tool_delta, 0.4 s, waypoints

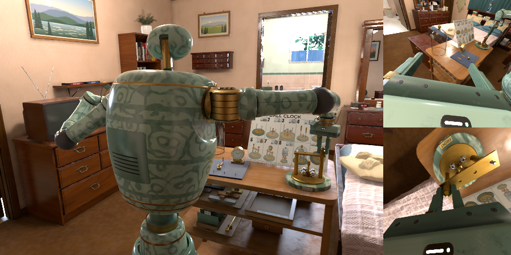R 575 375 1093, 0 100 0, -71 0 70, 21. L -337 205 1385, 92 26 29, 27 11 -96, 110. Base. Camera 537, -1 23 97, 100 2 0

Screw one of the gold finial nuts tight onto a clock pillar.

R500501500500500430511 L500500500 B500500500
